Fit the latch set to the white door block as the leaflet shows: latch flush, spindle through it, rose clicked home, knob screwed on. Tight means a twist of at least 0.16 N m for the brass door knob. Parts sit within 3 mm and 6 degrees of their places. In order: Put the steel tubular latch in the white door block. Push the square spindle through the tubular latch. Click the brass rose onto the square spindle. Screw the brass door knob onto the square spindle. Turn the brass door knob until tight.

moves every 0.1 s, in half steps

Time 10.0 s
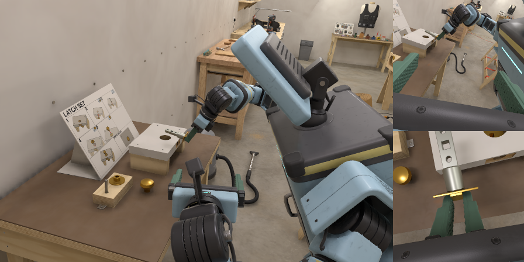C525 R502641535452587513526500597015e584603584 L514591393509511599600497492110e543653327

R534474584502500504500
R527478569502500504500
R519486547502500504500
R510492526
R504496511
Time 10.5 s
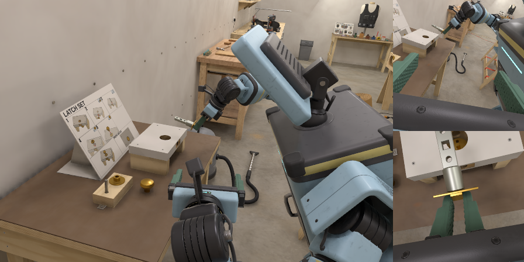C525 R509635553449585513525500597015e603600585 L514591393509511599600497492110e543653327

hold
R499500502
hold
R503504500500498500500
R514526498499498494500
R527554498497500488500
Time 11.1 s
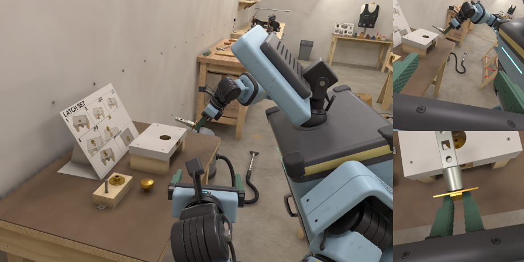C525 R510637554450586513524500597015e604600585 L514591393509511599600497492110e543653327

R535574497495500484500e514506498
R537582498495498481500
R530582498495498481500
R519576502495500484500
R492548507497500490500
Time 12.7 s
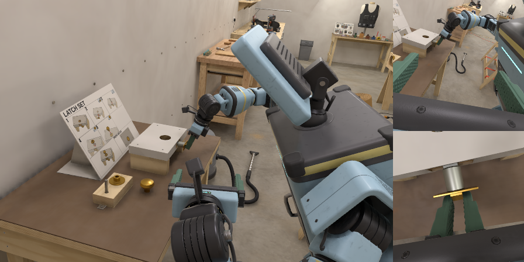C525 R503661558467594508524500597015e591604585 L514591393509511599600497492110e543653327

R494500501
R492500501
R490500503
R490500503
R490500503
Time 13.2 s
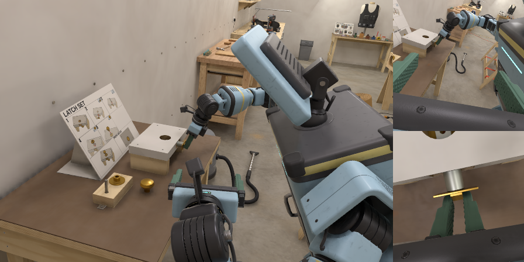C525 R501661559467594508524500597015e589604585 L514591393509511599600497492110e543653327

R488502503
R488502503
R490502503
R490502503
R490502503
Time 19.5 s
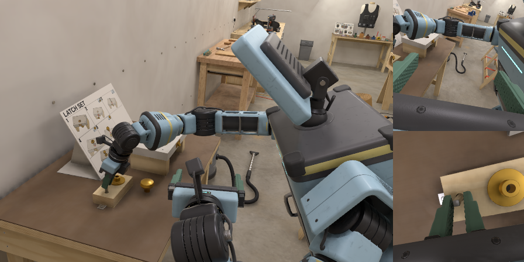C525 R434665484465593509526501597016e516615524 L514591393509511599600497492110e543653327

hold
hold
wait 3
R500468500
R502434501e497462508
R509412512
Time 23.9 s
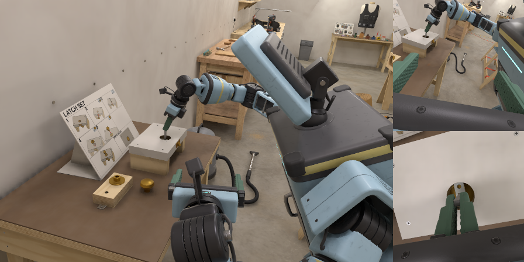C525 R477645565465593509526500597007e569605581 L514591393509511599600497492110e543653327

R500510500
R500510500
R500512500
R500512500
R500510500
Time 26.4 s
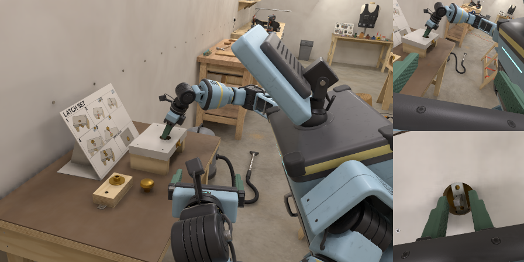C525 R477653565466593510526499596030e570607581 L514591393509511599600497492110e543653327

hold
hold
R500470500500500500514
R500440497
R497416490500502500500e485476496
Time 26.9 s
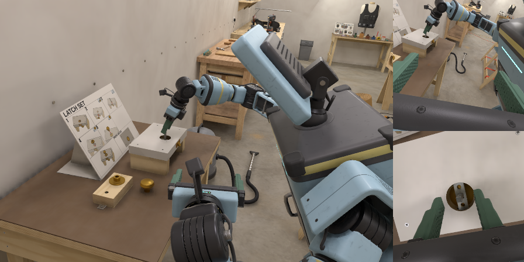C525 R477644565465593510526499596044e569606581 L514591393509511599600497492110e543653327

R493412477500504500500e472474491
R483428457500508500500e455480483
R473460436498512499500e443488476
R463492421500514497500
R456514416500514497500
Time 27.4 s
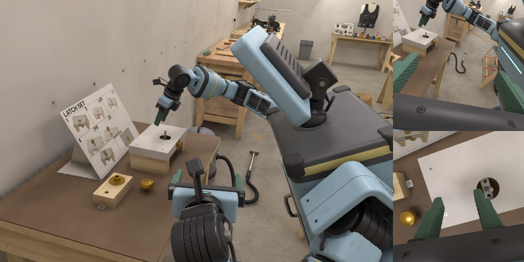C525 R470632549467594513535500594044e557602576 L514591393509511599600497492110e543653327

R452528412500514500500
R452534415500514500500
R452536415500514500500
R450534414499514502500
R449534415499514502500e435506437
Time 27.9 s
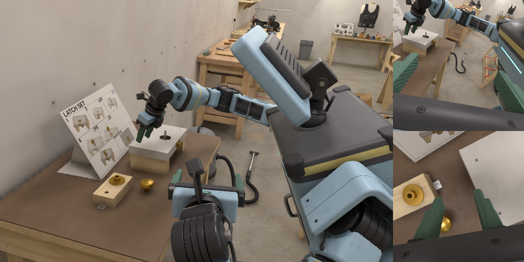C525 R458640529469594516546500589044e538605562 L514591393509511599600497492110e542653327

R451534416500516500500
R451532416500514500500
R450536418500514500500
R449548425500512503500
R452558438500510503500
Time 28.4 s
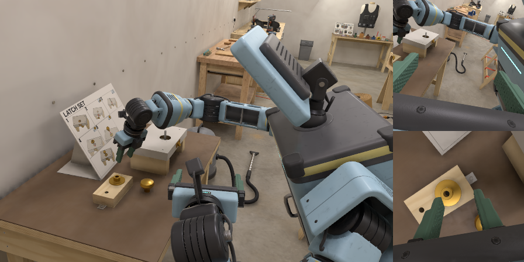C525 R443652505471594521559500581044e522608541 L514591393509511599600497492110e542653327

R463560463500508500500
R475554486
R488532499
R499510502500500503500
hold
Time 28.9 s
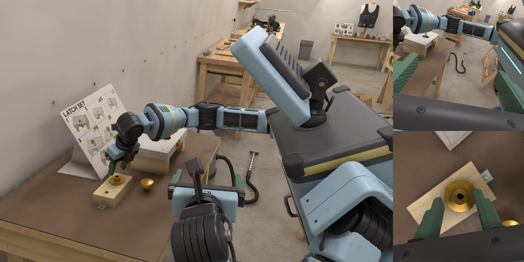C525 R439661502472593522561500579044e518613533 L514591393509511599600497492110e542653327

hold
R499520502
R500538500
R500542500501500498500
R498532499
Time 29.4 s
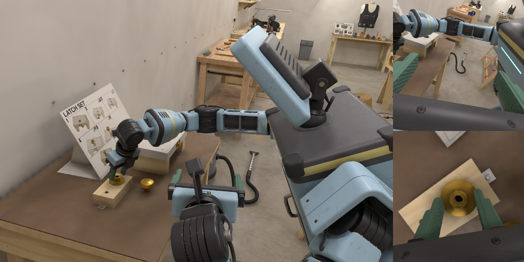C525 R439668502472593522561499579044e519616532 L514591393509511599600497492110e542653327

R500520497
hold
R502500501
R500500503500500500460
R500500500500500500460
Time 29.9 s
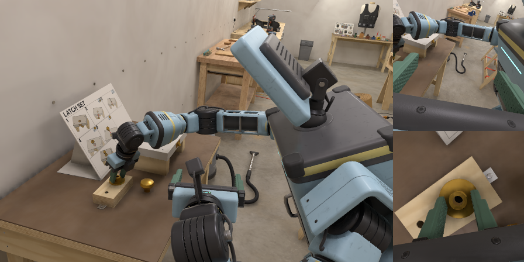C525 R439670502472593522561499579028e519617532 L514591393509511599600497492110e542653327

R500500500500500500464
hold
hold
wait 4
R500468500e499478502
R502436501e498462506
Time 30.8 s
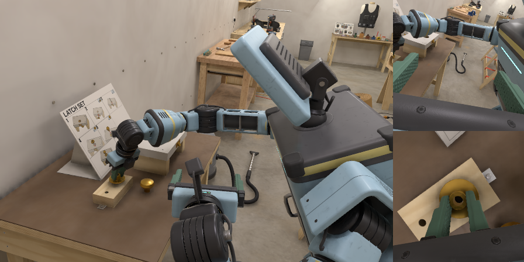C525 R439668502472593522561499579022e519615532 L514591393509511599600497492110e543653327

R505410509
R516408522
R526412548
R537428569
R543442581
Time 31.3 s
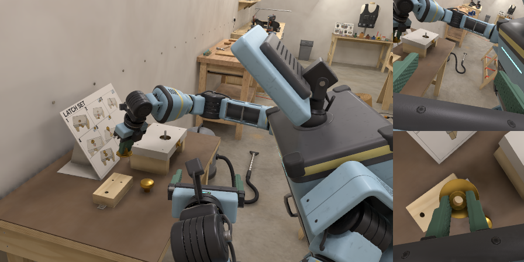C525 R444645511472593522561500579022e523605542 L514591393509511599600497492110e543653327

R547450587
R548458588
R551464588e556482568
R553470589
R554470590
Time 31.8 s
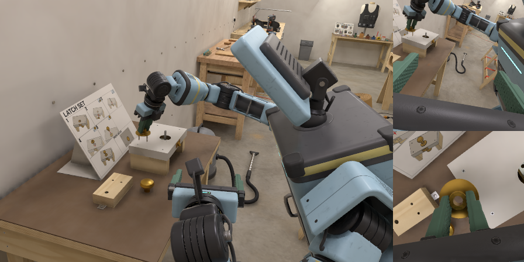C525 R459633537472593522561500579022e537601561 L514591393509511599600497492110e543653327

R556470588
R556474588
R556484588
R554496584
R545526570
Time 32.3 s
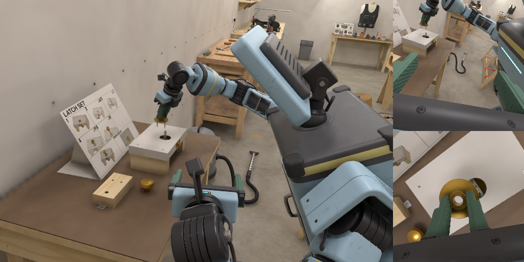C525 R474630560472593522561500579022e555601575 L514591393509511599600497492110e543653327

R530554549
R516564525
R505558509e515510507
R502534501e506502502
R500510500
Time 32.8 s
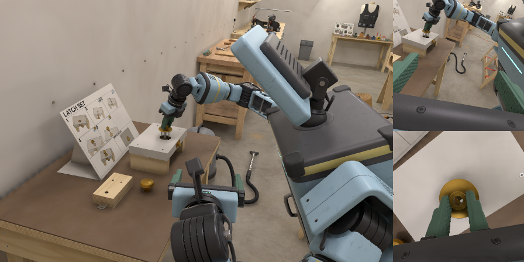C525 R477642565472594522561499579022e564604579 L514591393509511599600497492110e543653327

hold
hold
hold
R500502500
R502504501
R502508501
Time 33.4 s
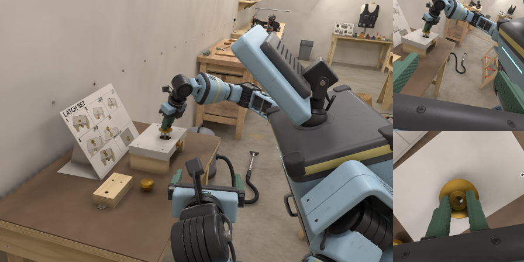C525 R477643565472593522561499579022e564604579 L514591393509511599600497492110e543653327

R500510500
R500512500498500499500
R500512500
R500510500
R500510500
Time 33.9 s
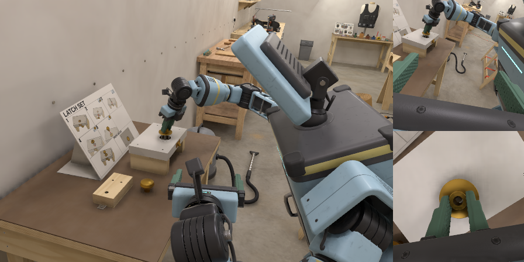C525 R477646565473594521561500579022e564605579 L514591393509511599600497492110e543653327

R500510500
R500510500
R500510500
R500510500
R500510500
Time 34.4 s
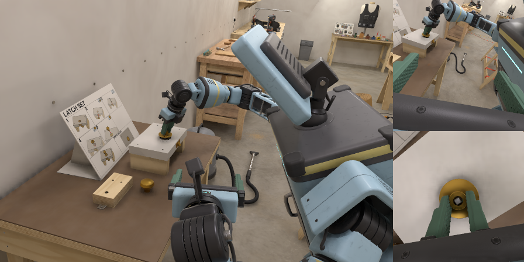C525 R477649565473594521561500579022e564606579 L514591393509511599600497492110e543653327

R500512500
R500512500
R500510500
R500508500
R500510500
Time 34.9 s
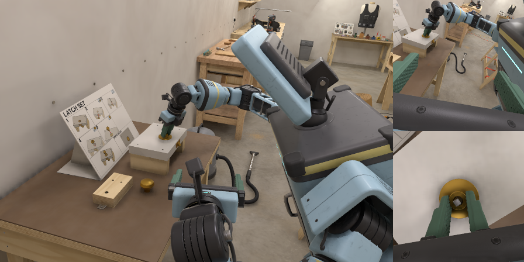C525 R477652565473594521561500579022e564607579 L514591393509511599600497492110e543653327

R500512500
R500518500
R500522500
R500526500
R500532500
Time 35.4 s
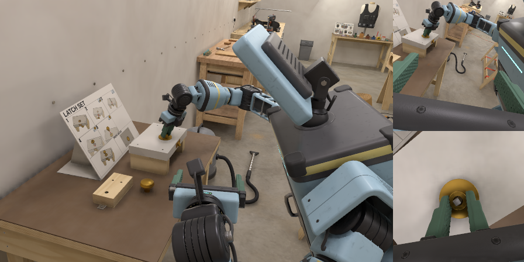C525 R477652565471593522561500579023e565607579 L514591393509511599600497492110e543653327

R500534500
R499502502498500499500
hold
hold
hold
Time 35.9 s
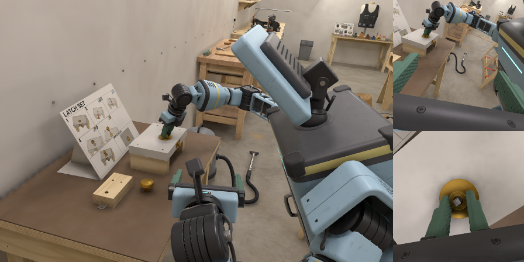C525 R477652565472593522561500579023e565607579 L514591393509511599600497492110e543653327

hold
hold
R502498501500500497500
R502496501
R502494501
R500494500500500500500
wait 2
R502498501
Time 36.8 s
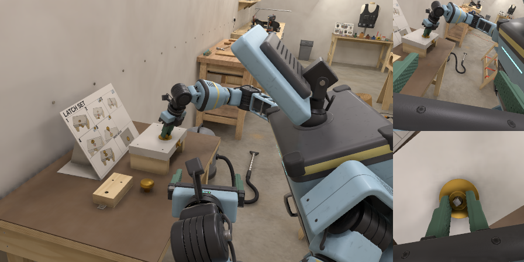C525 R477652565473594521561500579022e565607579 L514591393509511599600497492110e543653327

R502500501500500497521
hold
hold
hold
hold
hold
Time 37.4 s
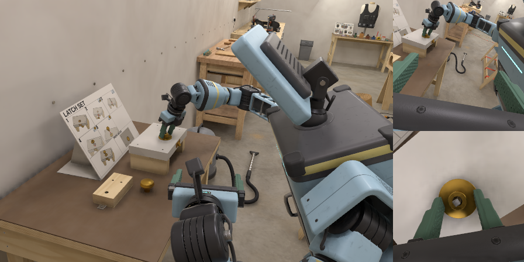C525 R477652565474594521561499579043e564607579 L514591393509511599600497492110e543653327

R500472500499500502532
R500442497
R499430489
R497436475500498497500
R492460445496494492500
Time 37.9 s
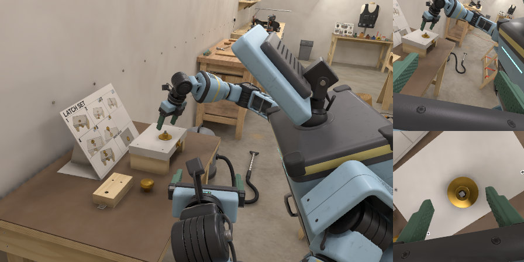C525 R477641564473594521561500579075e562604578 L514591393509511599600497492110e543653327

R485484415494490488500
R481506397494488485500e434496464
R481516394494488485500e437498461
R482520395491488485500e439504458
R484522397491488485500e440510454
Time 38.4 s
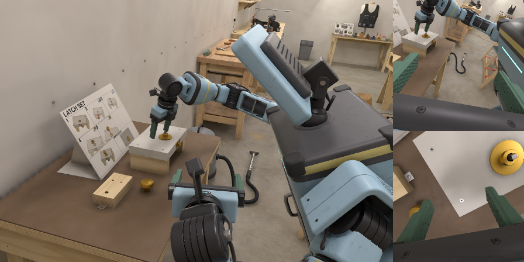C525 R472640537484598512552498585075e546604569 L514591393509511599600497492110e543653327

R484524397491488485500e439512448
R483526398491488485500e442512445
R483536401491488485500e446512446
R484550409490488487500
R488566427492490491500
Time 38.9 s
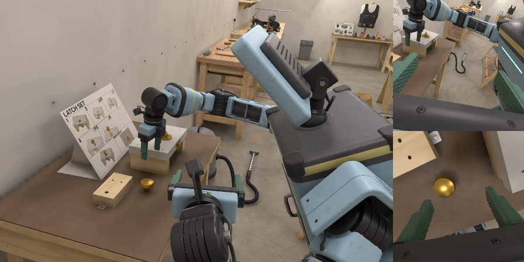C525 R468647513495600504543498590075e531608554 L514591393509511599600496492110e543653327

R492578451493492492500
R497572475
R497552490498498499500
R498526499
hold
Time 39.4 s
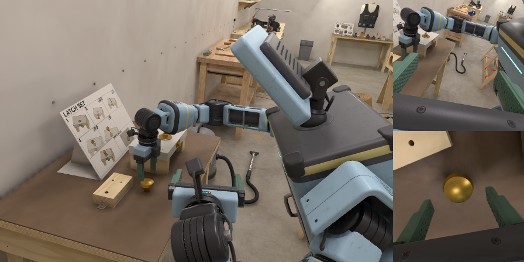C525 R467664503500600500538500592075e528615550 L514591393509511599600497492110e543653327

hold
R500500500
R500504500
R500518500
R500536500
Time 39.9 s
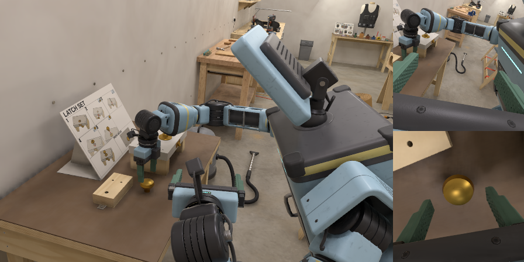C525 R467667503500600500538500592075e528616550 L514591393509511599600497492110e543653327

R501548498
R501550498
R500542497
R500532497
R501518498
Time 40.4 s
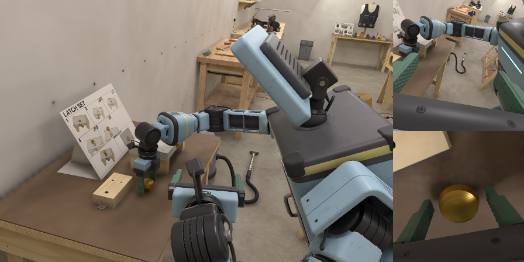C525 R467678503500600500538500592075e529621549 L514591393509511599600497492110e543653327

hold
hold
hold
R500500500500500500468
hold
hold
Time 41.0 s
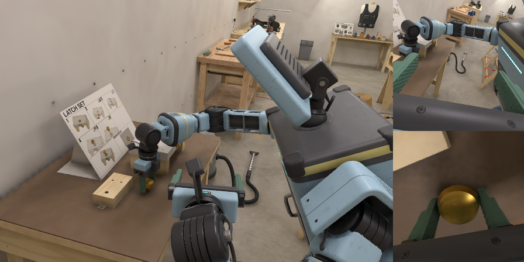C525 R467678503500600500538500592053e529622549 L514591393509511599600497492110e543653327

hold
hold
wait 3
R499468502500500503500e501480506
R496436505501502506500e501466511
R489416514501504518500e510462526
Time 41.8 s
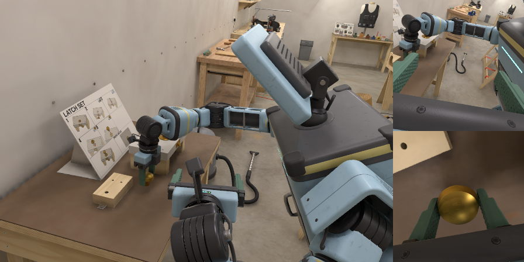C525 R466669504496600500539501592052e529618550 L514591393509511599600497492110e543653327

R485418526502504527500e520468536
R480422533502506534500e526472538
R481430538503508535500e532476540
R485434549503508535500e539478545
R492430562502508530500
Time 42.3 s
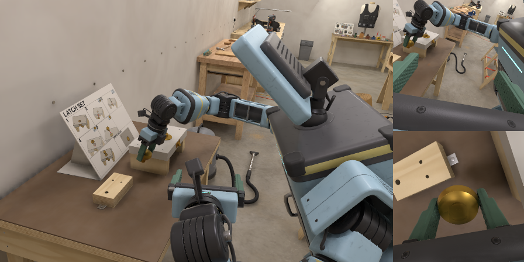C525 R462652513469595504542511590052e537611561 L514591393509511599600497492110e543653327

R506434578503510520500
R516440588502510507500
R525452592502510494500
R529458593498510486500
R532464596494510478500
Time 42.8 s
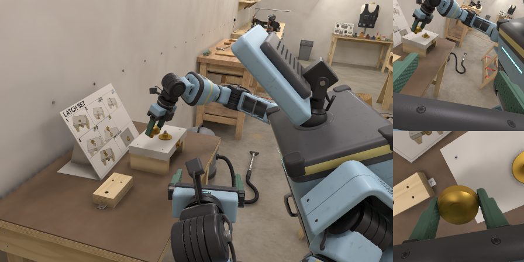C525 R467636539467594507551511585052e549605571 L514591393509511599600497492110e543653327

R533468594492510471500
R536474594492510468500e512478507
R534482590490510467500e502476501
R530502579492508468500
R524526564494506475500
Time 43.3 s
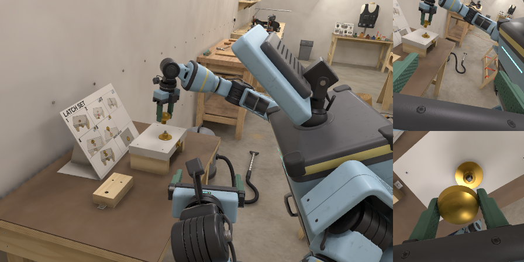C525 R475632560493600501560503580052e551601573 L514591393509511599600497492110e543653327

R513542538498504486500
R506548515
R502532501501500498500
hold
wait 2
R500500500
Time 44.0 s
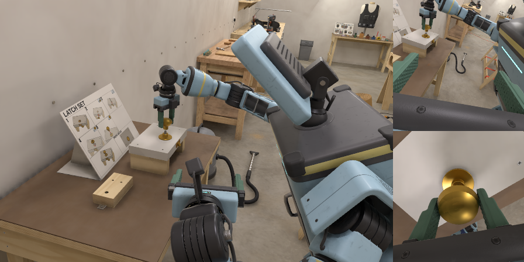C525 R477640565500600500561500579052e552603573 L514591393509511599600497492110e543653327

R501504498499500502500
R501508498
R501508498
R500508500500502500500
R500508500
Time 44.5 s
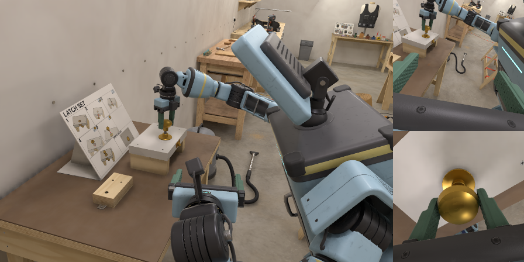C525 R477642565499600500561501579052e553604573 L514591393509511599600497492110e543653327

R500508500
R500508500
R500508500
R500508500
R500498500
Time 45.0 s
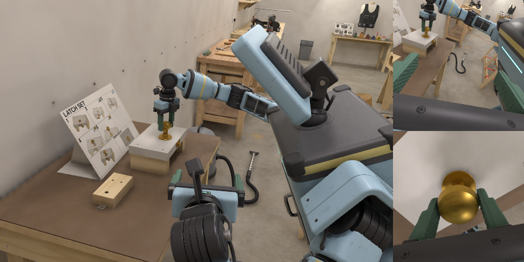C525 R477644565499600500562501579052e553605573 L514591393509511599600497492110e543653327

hold
hold
hold
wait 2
R503500500500514500500
R503502500500534500500
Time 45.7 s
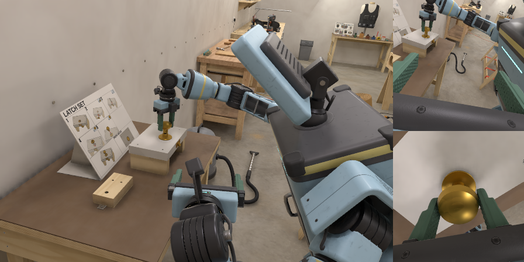C525 R477644565499600500567501574052e553605573 L514591393509511599600497492110e543653327

R503502500498564499500
R503502500498590499500
R503502500498604499500
R503502500498606499500e502500501
R503502500498604499500
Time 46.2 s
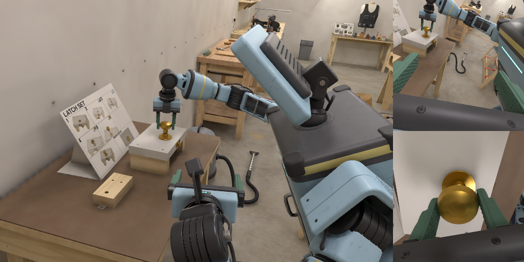C525 R477644565499600500600501499052e553606573 L514591393509511599600497492110e543653327

R503502500498606499500
R503502500498606499500
R503502500498604499500
R504502501497604498500e502496501
R506502499497606498500
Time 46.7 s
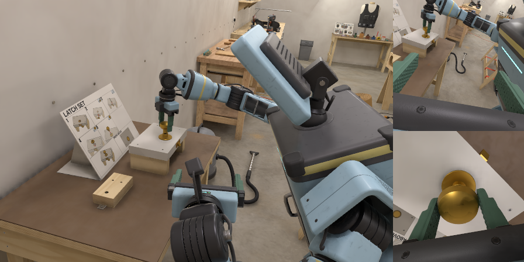C525 R477644565498600501556501417052e553606573 L514591393509511599600497492110e543653327

R506502499497606498500
R506502499497604498500
R504502498495606496500
R504502498494606498500
R505502496496604499500e502500501
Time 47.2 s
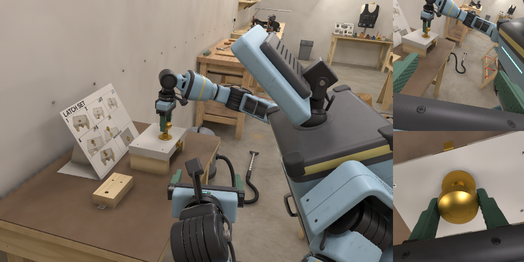C525 R477644565499600502463501407052e552607573 L514591393509511599600497492110e543653327

R505502496494604501500
R505502496494604501500
R505502496494606501500
R505502496494606501500
R504502498497606500500e503498502
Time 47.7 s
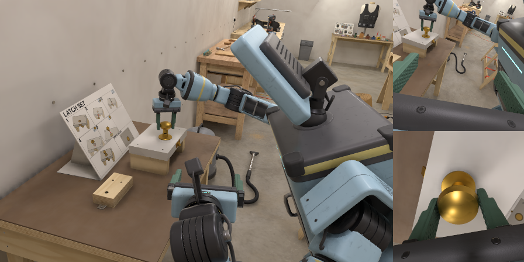C525 R477644565500600500403500478052e552608573 L514591393509511599600497492110e543653327

R502502497497604500500
R502502497499604502500
R502502497500604500500
R502502497498606499500
R502502497498604499500
